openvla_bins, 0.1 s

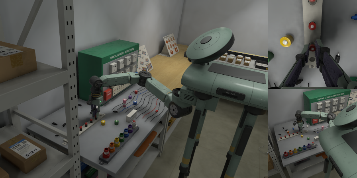R -261 176 1449, -8 90 43, -88 -27 40, 14. Base. Camera 857, 8 -90 -43

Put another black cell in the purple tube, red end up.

130 120 123 128 128 128 23 128 128 128
